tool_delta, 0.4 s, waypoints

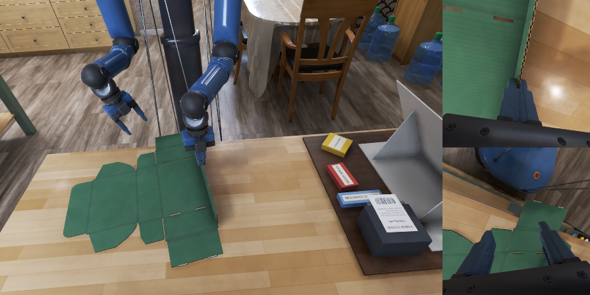R -343 594 791, 31 95 10, 70 -30 65, 67. L -96 639 638, 0 100 0, 97 0 25, 3. Base. Camera 705, -3 67 74, 100 4 0

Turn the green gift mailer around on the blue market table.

R504514509489494518503 L461503502500500565497 B500500500
